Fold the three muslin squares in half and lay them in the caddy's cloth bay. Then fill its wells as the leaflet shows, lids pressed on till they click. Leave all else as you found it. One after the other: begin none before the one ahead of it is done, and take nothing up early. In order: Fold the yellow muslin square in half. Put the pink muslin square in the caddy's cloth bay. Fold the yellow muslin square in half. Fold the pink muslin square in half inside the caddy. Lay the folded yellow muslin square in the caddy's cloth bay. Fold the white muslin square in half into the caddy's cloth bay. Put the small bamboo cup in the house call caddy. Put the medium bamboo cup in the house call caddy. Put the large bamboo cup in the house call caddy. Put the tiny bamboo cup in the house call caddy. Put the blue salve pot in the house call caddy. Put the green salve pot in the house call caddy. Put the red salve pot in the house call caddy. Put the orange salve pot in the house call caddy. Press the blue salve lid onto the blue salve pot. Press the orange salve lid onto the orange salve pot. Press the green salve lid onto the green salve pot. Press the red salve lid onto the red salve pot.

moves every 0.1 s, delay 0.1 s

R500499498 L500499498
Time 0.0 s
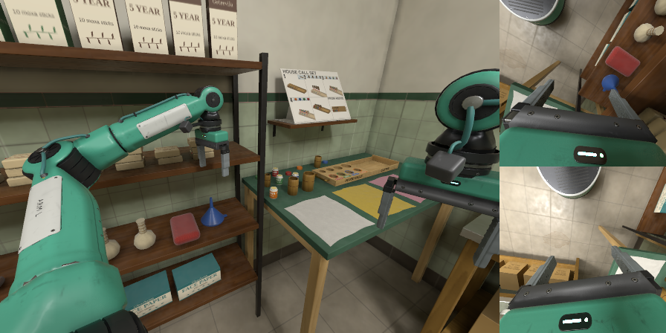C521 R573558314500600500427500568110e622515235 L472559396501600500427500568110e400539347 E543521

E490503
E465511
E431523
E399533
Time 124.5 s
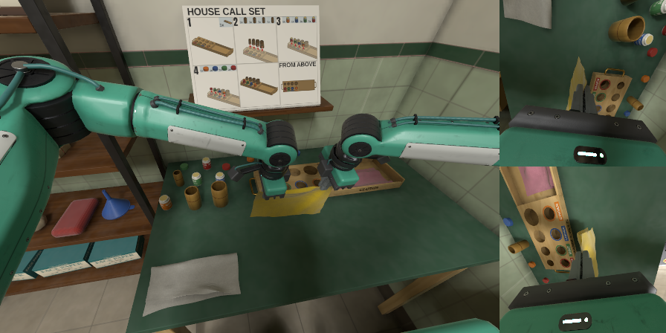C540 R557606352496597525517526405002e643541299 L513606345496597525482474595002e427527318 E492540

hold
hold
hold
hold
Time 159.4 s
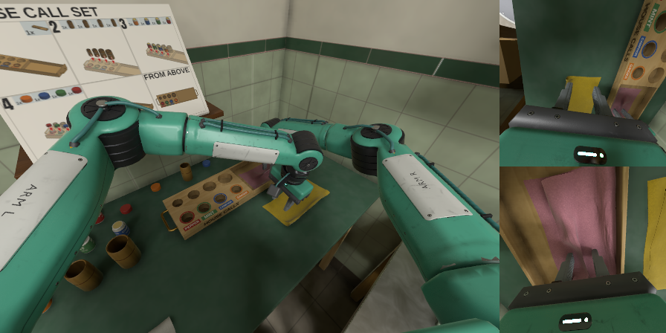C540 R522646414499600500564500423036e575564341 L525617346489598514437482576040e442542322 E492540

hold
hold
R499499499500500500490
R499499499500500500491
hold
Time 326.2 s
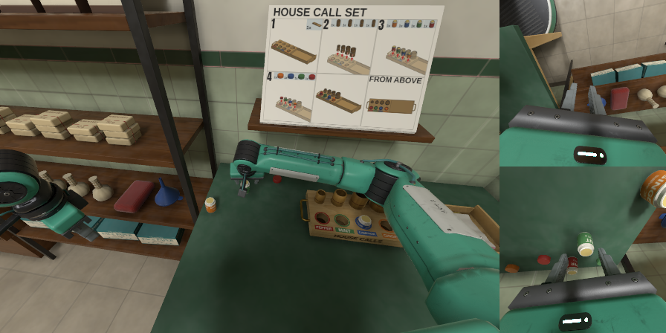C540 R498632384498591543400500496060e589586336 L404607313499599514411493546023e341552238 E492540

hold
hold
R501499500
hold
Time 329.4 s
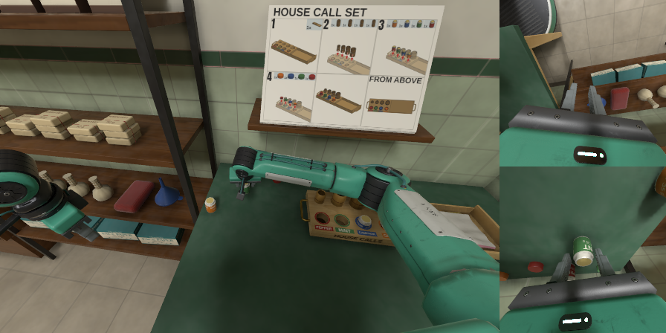C540 R497640388498591542400500496048e587590335 L404607313499599514411493546023e341552238 E492540

hold
R501499499500500501497
hold
R501499499500500500497
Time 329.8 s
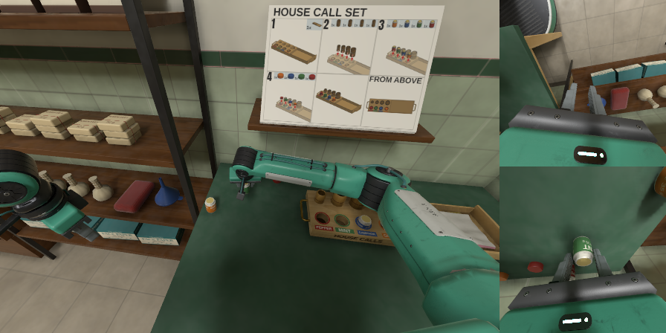C540 R497640388498591542400499496042e587590335 L404607313499599514411493546023e341552238 E492540

hold
R501499499501500500497
Re500497501
R502499499500500500497
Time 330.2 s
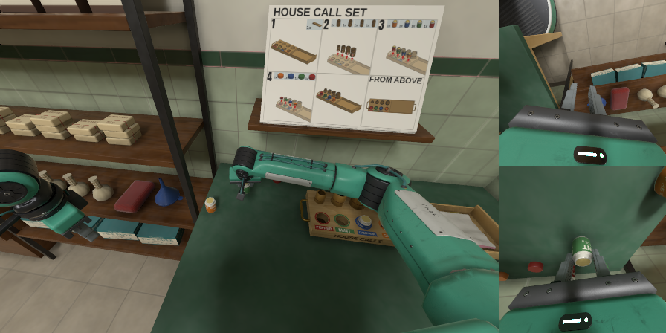C540 R497640388498590543400500496038e587590335 L404607313499599514411493546023e341552238 E492540

hold
R501499499500500500497
R501499499500500500497
R501499499500500500497
R501499500500500500497
R501499500500500500497
R501495497500500500497
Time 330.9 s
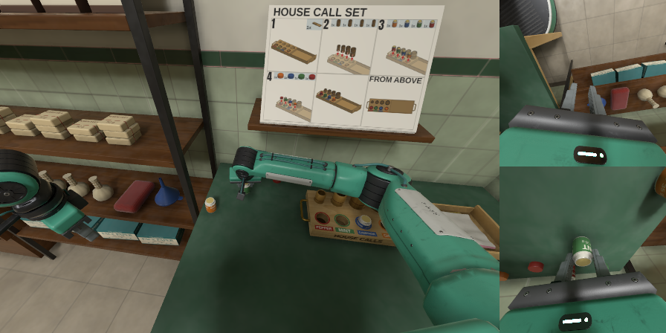C540 R497640388498590543400500496037e587589335 L404607313499599514411493546023e341552238 E492540

R502488493500500501497
R508483487501500501497
R516483481500500500497
R522485477500500500497
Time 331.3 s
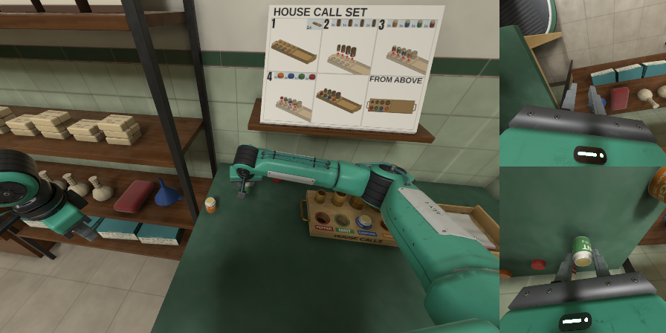C540 R499637385498590543400499496037e590588335 L404607313499599514411493546023e342552237 E492540

R524485476500500500497
R524486475500500500497e525494492
R523486475500500500497e524492492
R527489476500500500497e528494489
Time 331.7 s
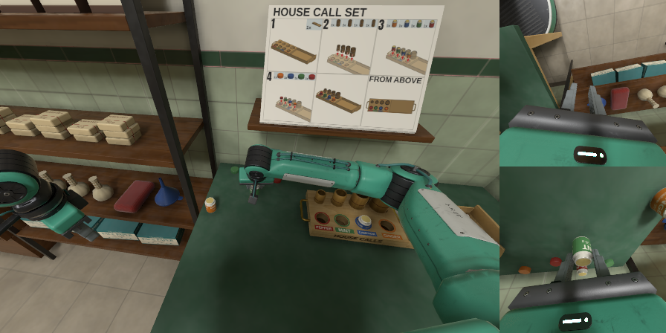C540 R508631375498590543400500495037e600586332 L404607313499599514411493546023e341552238 E492540

R535493477500500500497e535496484
R541496478499500500497e538496480
R544497478499500500497e541495476
R543498478500500500497e539494474
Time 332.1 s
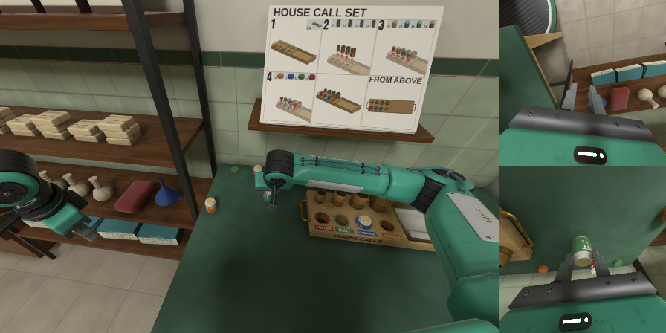C540 R521628366497590543400499495037e614584326 L404607314499599514411493546023e341552238 E492540

R543498477500500500497
R542497477500500499497
R543497478500500499497
R543499481500500500497
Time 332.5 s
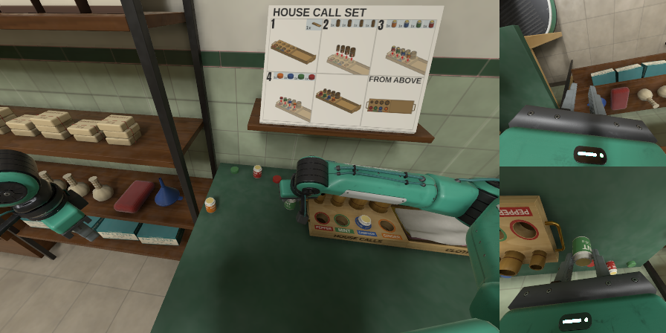C540 R539627357498590543400500495037e631581313 L404607314499599514411493546023e341552238 E492540

R545500485500500500497
R547500489500500500497
R547501490500500500497
R547501490500501500497
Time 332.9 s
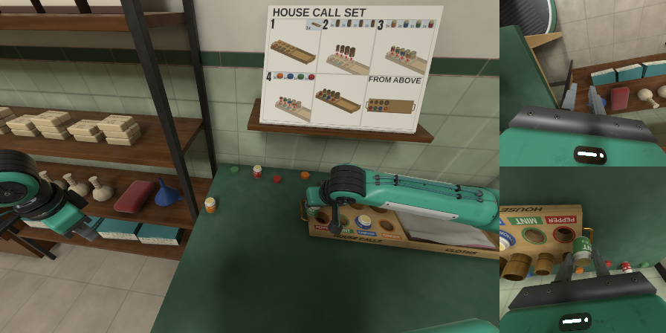C540 R557627351497590543400500495037e647576296 L404607314499599514411493546023e341552238 E492540

R547501489500501500497
R540503491
R528507494500500499497
R514507497
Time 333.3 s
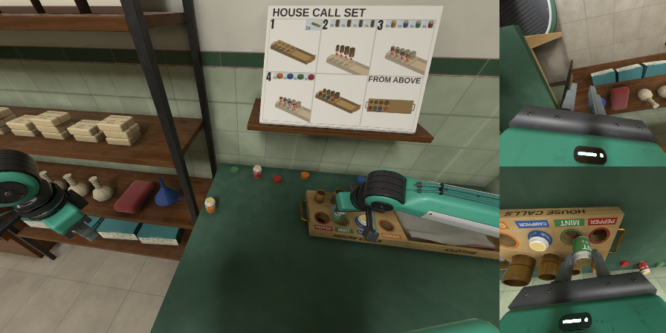C540 R576628347498590543400499496037e657569276 L404607314499599514411493546023e341552238 E492540

R505503499
hold
R500499499
hold
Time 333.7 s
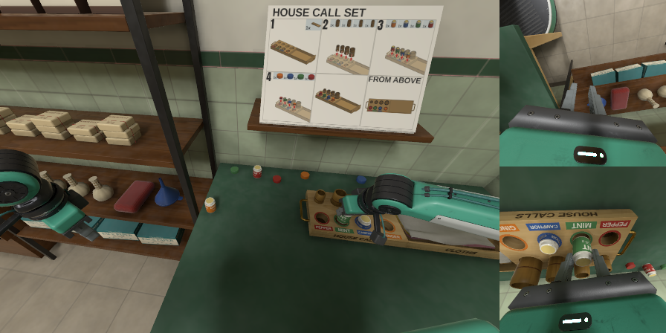C540 R580630347498590543400500496037e659568273 L404607314499599514411493546023e341552238 E492540

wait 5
R499499499
hold
hold
hold
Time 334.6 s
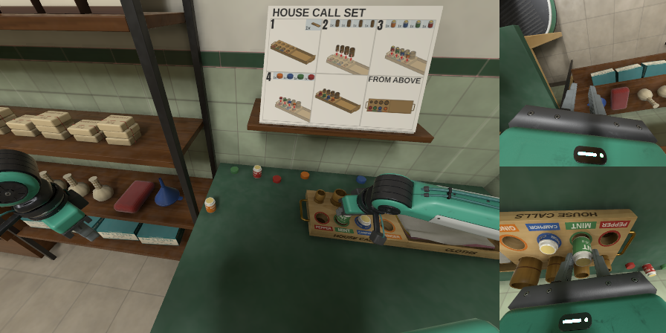C540 R580630347498590543400500496037e658568273 L404607314499599514411493546023e341552238 E492540

R500500499
R499501499
R499503499
R500503499
R501503499
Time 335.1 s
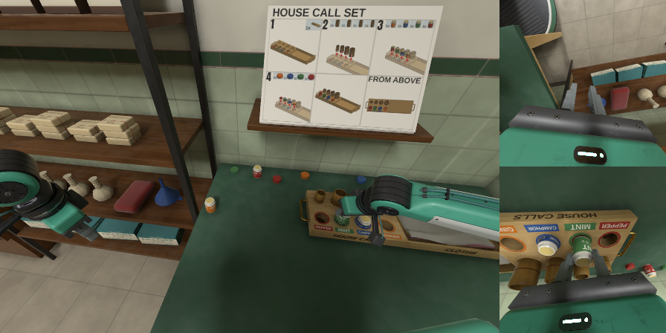C540 R579631347498590543400500496037e658568274 L404607314499599514411493546023e341552238 E492540

R500503499
R500505499
R500505499
R500505499
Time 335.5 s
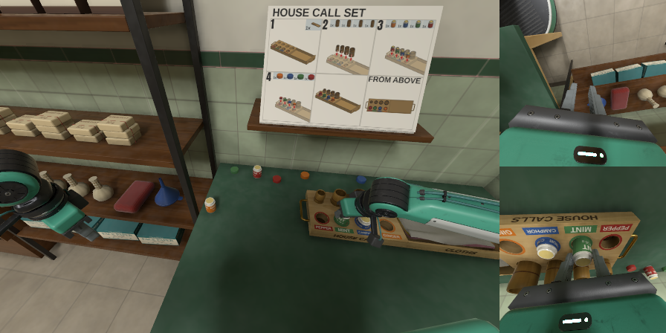C540 R580634347498590543400500496037e658569274 L404607314499599514411493546023e341552238 E492540

R500505498
R500506498
R500506499
R500505499
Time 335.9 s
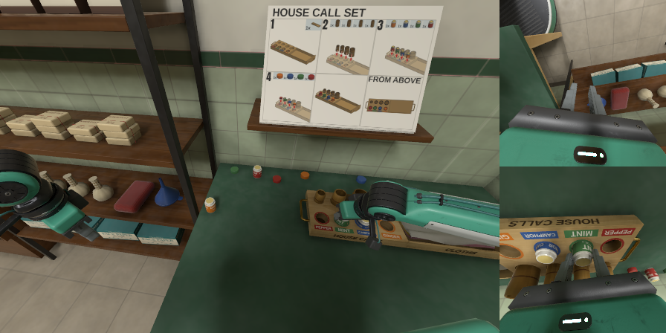C540 R580636347498590543400500496037e658569274 L404607314499599514411493546023e341552238 E492540

R500504499
R500503499
hold
hold
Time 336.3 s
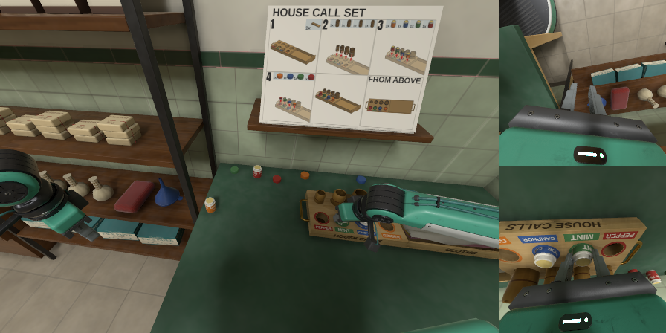C540 R580638347498590543400500496037e658570274 L404607314499599514411493546023e341552238 E492540

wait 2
R500499499500500501510
hold
R500499499500500500500
hold
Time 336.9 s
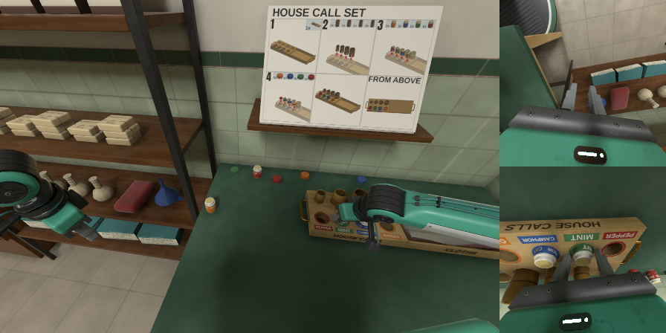C540 R580638347498590543400499496047e658570274 L404607314499599514411493546023e341552238 E492540

R500495498
R500489494
R500481491
R501473488
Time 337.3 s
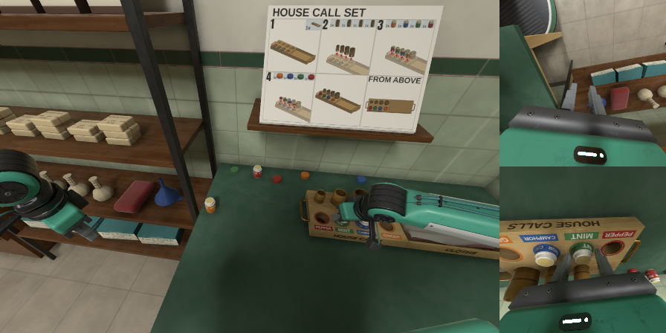C540 R580636346498590543400500496047e658569273 L404607314499599514411493546023e341552238 E492540

R501476490
hold
R500497499
hold
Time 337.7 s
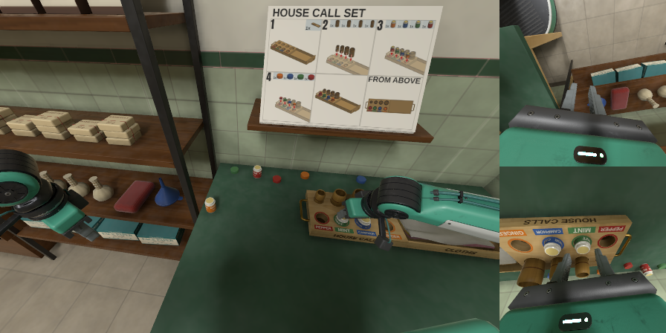C540 R580628343498590543400500496047e660566270 L404607314499599514411493546023e341552238 E492540

hold
R479498506e491508527
R458498514501500500500
R447498519502501500500
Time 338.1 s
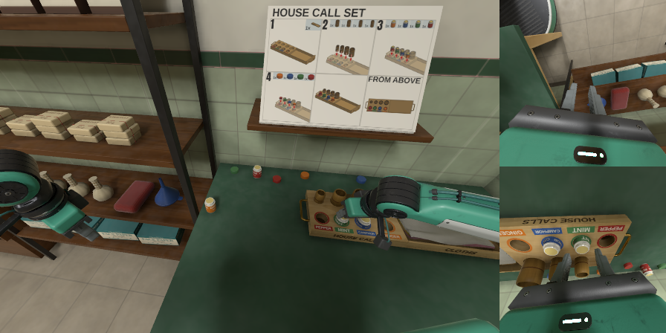C540 R577628344498590543400499496047e658567274 L404607314499599514411493546023e341552239 E492540

R448498518502501500500
R448497517502501500500
R450497518502501500503
R456501523502501500500
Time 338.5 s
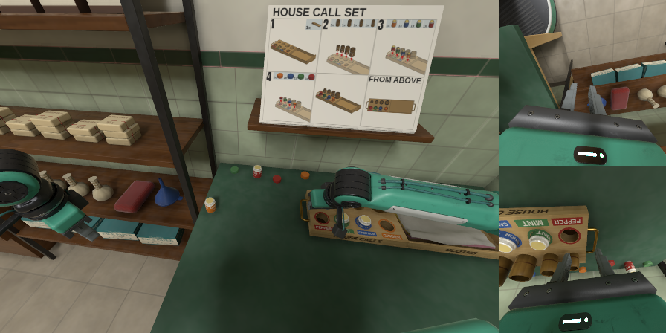C540 R555627351498589545400500497047e645577298 L404607314499599514411493546023e341552238 E492540

R461504528503500500503e464511537
R464507531503500501500
R464506532503500501503
R464507531503501500500
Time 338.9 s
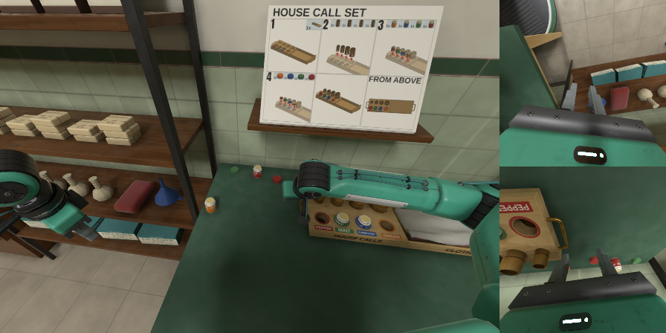C540 R538629362499588548400500498053e629583315 L404607314499599514411493546023e341552238 E492540

R465506531503501500504
R465506531e462506523
R467506531503500500500e464504520
R476506531e471503515
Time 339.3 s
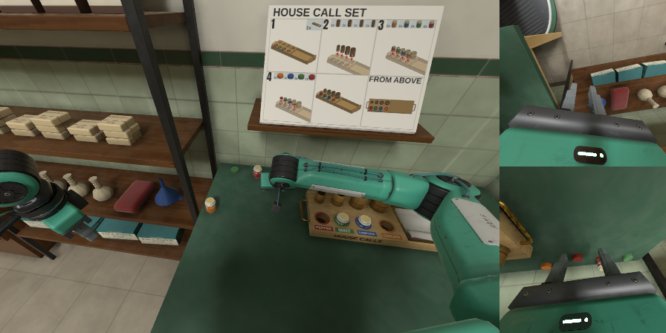C540 R522632376499586550400500499060e613587325 L404607314499599514411493546023e341552238 E492540

R486506532502500500500e479502510
R492505532502500501500
R492506532
R492506532502500501500
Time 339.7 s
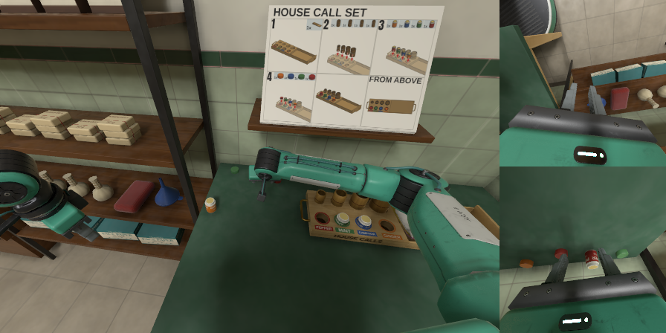C540 R514635390500585553400500499060e603588330 L404607314499599514411493546023e341552238 E492540

R492505530503500500500
R495503519
hold
hold
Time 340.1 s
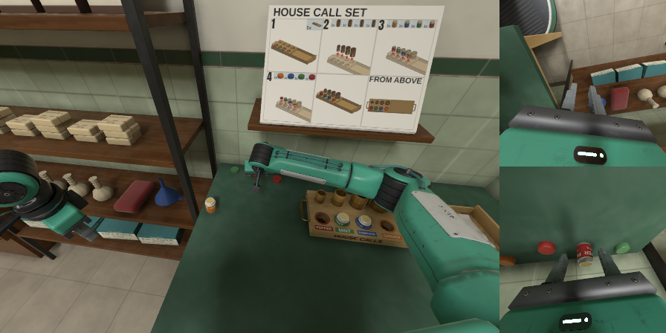C540 R511638401500584555400500499060e596589333 L404607313499599514411493546023e341552237 E492540

hold
hold
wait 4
R502499499
hold
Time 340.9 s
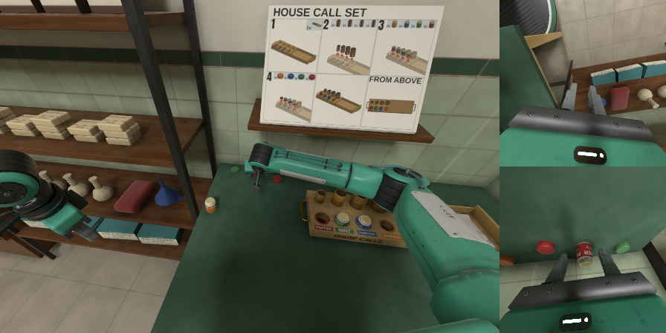C540 R511637401500583555400500499060e596589333 L404607313499599514411493546023e341552238 E492540

hold
hold
R501500504
R501502509
R501503511
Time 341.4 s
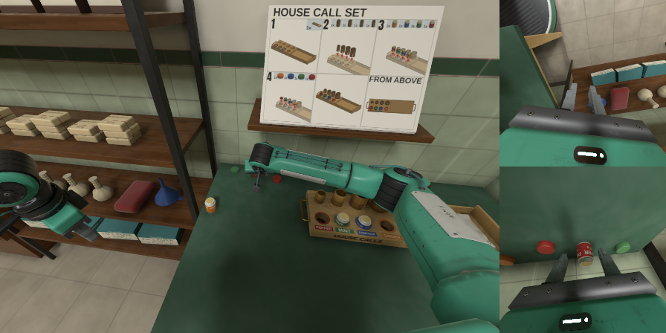C540 R511638402499583555400500499060e596589333 L404607313499599514411493546023e341552238 E492540

R500503511e493498503
R500502511
R500502511
R501502510
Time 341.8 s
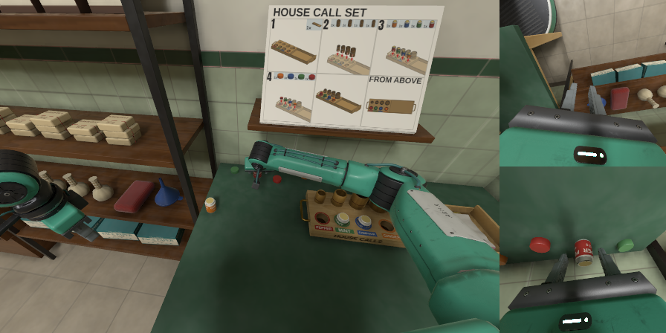C540 R511639407500584555400500499060e594589334 L404607313499599514411493546023e341552238 E492540

R501502510
R500501506
hold
R501499499
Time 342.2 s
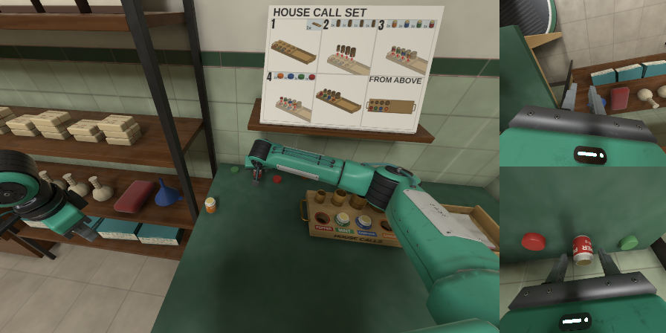C540 R510641411499584555400500499060e592589334 L404607313499599514411493546023e341552238 E492540

hold
R501499499500500500497
R501499499500500500497
R501499499500500500497
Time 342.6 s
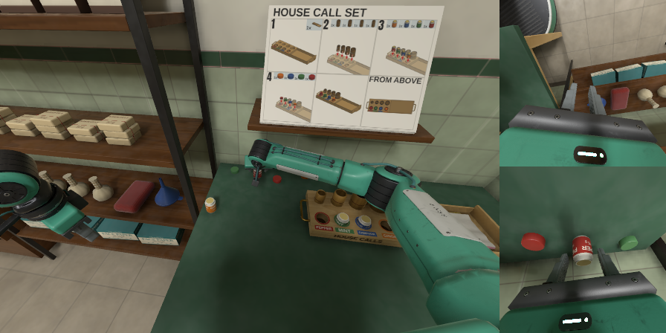C540 R510641411500584555400500499057e592589334 L404607313499599514411493546023e341552238 E492540

hold
R501499499500500500497
hold
R501499499500500500497
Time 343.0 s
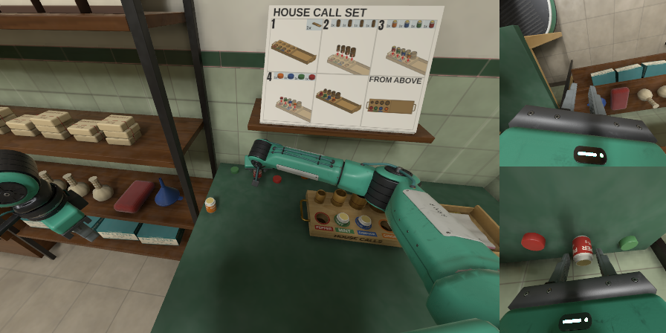C540 R510641411500584555400500499051e592589334 L404607313499599514411493546023e341552238 E492540

hold
R501499499500500501497
hold
R501499499500500500497
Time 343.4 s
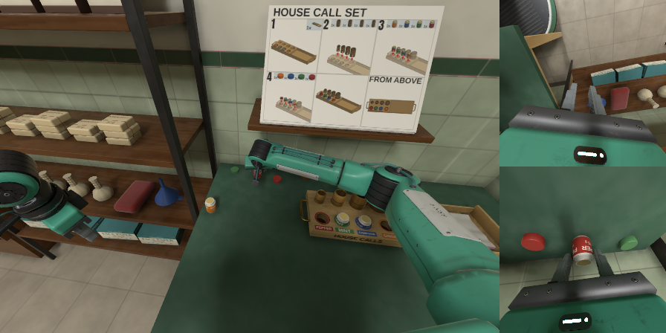C540 R511641411499584555400500499045e592589334 L404607313499599514411493546023e341552238 E492540

hold
R501499500500500500497
hold
R501499499500500500497
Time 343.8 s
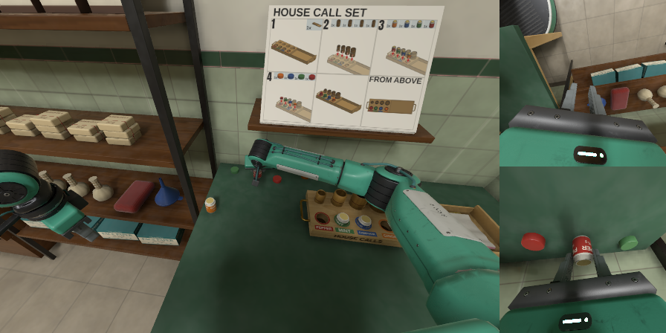C540 R511641411499584555400500499039e592589334 L404607313499599514411493546023e341552238 E492540

hold
R501499499500500500497
hold
R501499499500500500497
R501499499500500500497
R501499499500500500497
R501499499500500501497
R501499499500500501497
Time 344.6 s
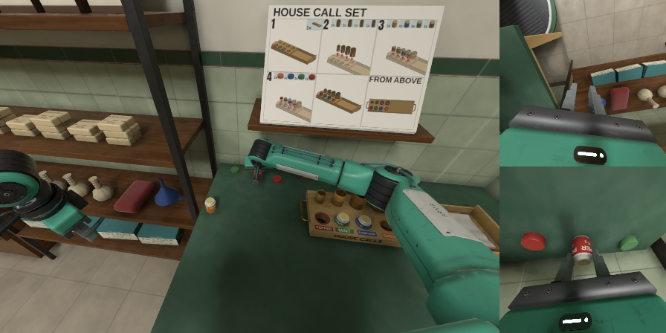C540 R511641411500584555400500499037e592589334 L404607313499599514411493546023e341552238 E492540

R501499499500500500497
R501499499500500500497
R500497496500500500497
R500495493500500500497
R500493491501500500497
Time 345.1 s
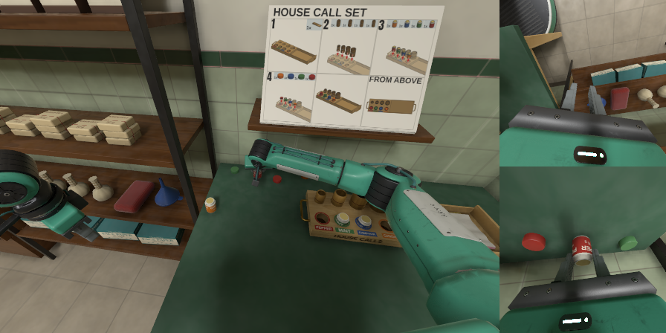C540 R510640410499584555400500499037e592589334 L404607313499599514411493546023e341552237 E492540

R501492489501500500497
R504493481500500500497
R508493471500501500497e516498495
R509494466500501500497e518498494
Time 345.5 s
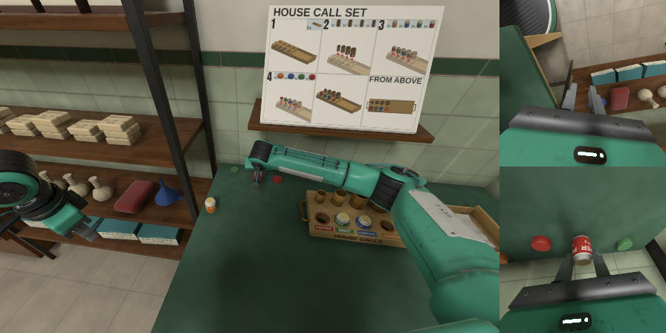C540 R511638404500584555400500499037e595589333 L404607313499599514411493546023e341552237 E492540

R509494465e516499494
R508494465e516501493
R510494465500501500497e517501492
R517492463500501500497e522499490
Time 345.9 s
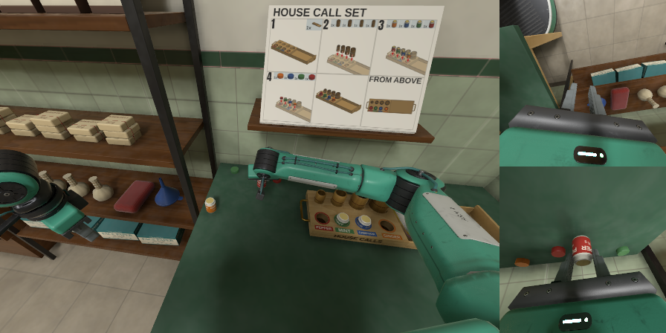C540 R514635390500583555400500500037e602588330 L404607313499599514411493546023e341552238 E492540

R525489461499502500500e528497487
R529488460e532495484
R530487459500502500500e530494483
R529488459500502500500e530494482
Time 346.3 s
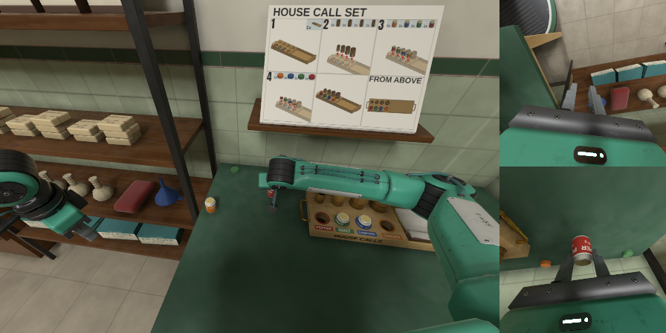C540 R524631374501583555400500502037e614587325 L404607314499599514411493546023e341552238 E492540

R531489461e530493480
R536493468499502500500
R541497476499503500500
R544500480500503500500
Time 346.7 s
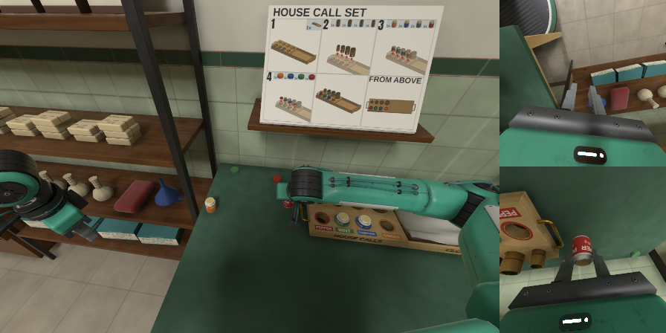C540 R538627359502584555400500505037e627584316 L404607314499599514411493546023e341552238 E492540

R545500481500502500497
R544499481500502500497
R542500481500502500497
R532504485500502500497
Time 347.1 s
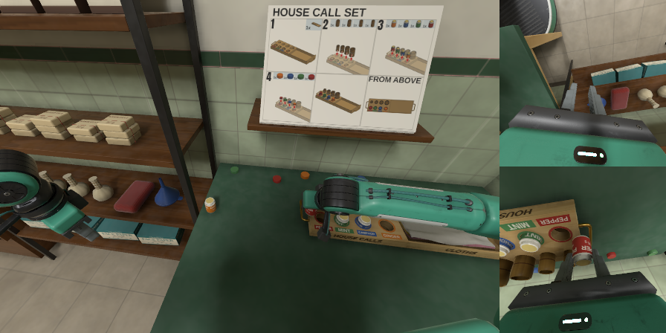C540 R556628352504584555400499508037e643580301 L404607314499599514411493546023e341552238 E492540

R519507491500501500497
R508505496500500499497
R503502499500500499497
R500500499500500500497
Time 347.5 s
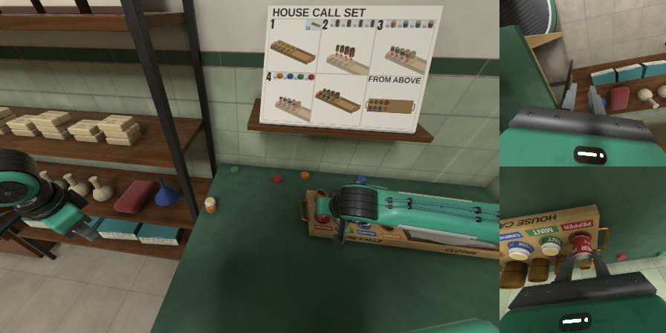C540 R564630349505584555400500509037e650577291 L404607314499599514411493546023e341552238 E492540

R500499499500500500497
hold
R500499499500500500497
R500499499500500500497
R500499499500500500497
R500499499500500500497
R501499499500500500497
R501499499500500500497
R501500499500500500497
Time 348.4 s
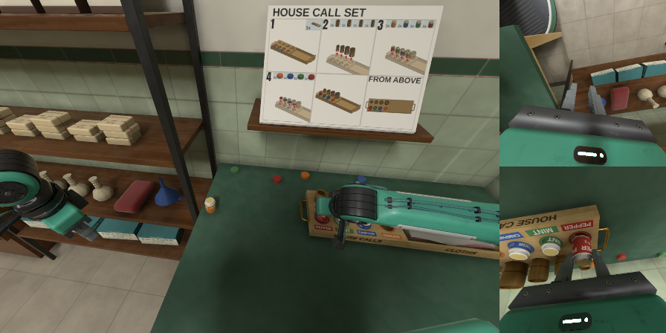C540 R564630349505584554400500509037e650577291 L404607314499599514411493546023e341552238 E492540

R501501499500500500497
R502503499501500500497
R501503499501500500497e500497501
R500504499500500500497e499499502
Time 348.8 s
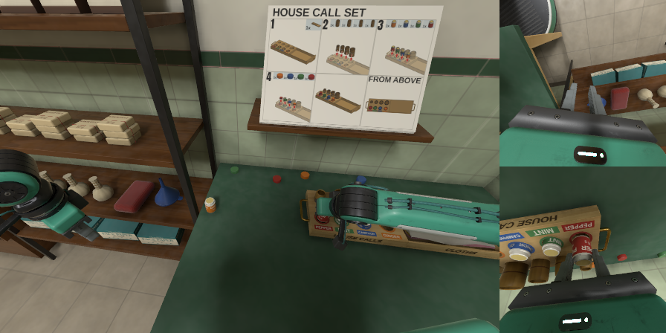C540 R564631349505584555400500509037e650577290 L404607314499599514411493546023e341552238 E492540

R500503500500500500497
R500505499500500500497
R500505498
R500506498
